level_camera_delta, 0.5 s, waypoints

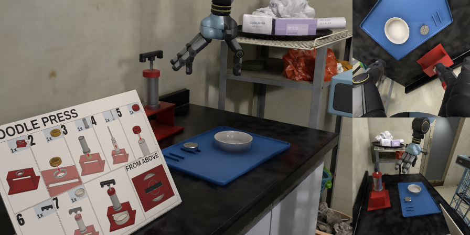R 121 280 1418, -7 99 15, -98 -5 -17, 133, tips 0 -79 176, 30 125 157, 0 77 179, -30 122 160. Camera 537, 0 30 95, 100 -1 0

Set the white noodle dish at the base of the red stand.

R565639466510451501509t500494500i500500500m500505500r500502498
